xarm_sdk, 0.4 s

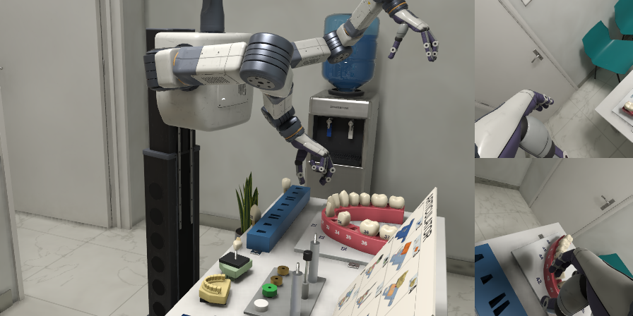R 378 39 117, 6 -7 -100, 81 58 1, 42, tips 15 18 124, 24 75 125, 7 75 125, -10 40 66, -21 39 60. L 525 361 455, 0 0 -100, -100 0 0, 96, tips 15 12 123, 21 -106 124, 4 -106 125, -13 -107 122, -28 -104 102. Base. Camera 915 -1135 534, -54 80 -27, 83 56 2
right.set_servo_cartesian([377.8, 39.4, 117.1, 179.6, 5.3, 125.6])
right.set_gripper_position(373)
right.move_thumb(15.1, 18.4, 124.5)
right.move_index(24.2, 75.5, 124.9)
right.move_middle(6.7, 75.5, 125.0)
right.move_ring(-10.0, 40.4, 66.2)
right.move_little(-21.1, 38.9, 59.5)
left.set_servo_cartesian([525.5, 360.6, 454.7, 180.0, 0.0, -90.0])
left.set_gripper_position(850)
left.move_thumb(15.1, 12.0, 123.1)
left.move_index(21.1, -105.6, 124.2)
left.move_middle(4.0, -106.2, 125.3)
left.move_ring(-12.5, -106.9, 121.5)
left.move_little(-28.1, -104.4, 102.2)
base.move(0.0, 0.0, 0.0)

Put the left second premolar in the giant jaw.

right.set_servo_cartesian([329.8, 76.0, 111.6, 179.8, 6.8, 159.5])
right.set_gripper_position(374)
right.move_thumb(15.1, 18.7, 124.5)
right.move_index(23.4, 75.0, 125.8)
right.move_middle(6.6, 74.9, 125.0)
right.move_ring(-10.1, 40.5, 66.3)
right.move_little(-21.6, 38.7, 59.6)
left.set_servo_cartesian([525.3, 361.2, 454.6, 180.0, 0.0, -90.0])
